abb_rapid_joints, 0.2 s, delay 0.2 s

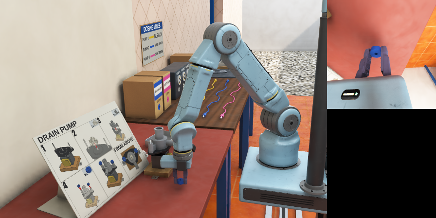R joints -40 33 1 126 -7 25 -63, 368 267 36, 0 0 -100, -99 -15 0, 23. Torso joints 545. Base. Camera 51 1283 643, 33 -89 -30, -94 -33 -5
MoveAbsJ [-40.2,33.0,0.8,125.6,-7.2,24.6,-62.9], vmax, fine, tool0;
g_MoveTo 22.7;
Set_torso [545.2];
Set_base [0.0,0.0,0.0];

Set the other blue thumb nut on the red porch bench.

MoveAbsJ [-40.8,36.4,0.4,125.5,-5.7,20.8,-60.1], vmax, fine, tool0;
g_MoveTo 0.0;
Set_base [0.1,-0.1,0.0];
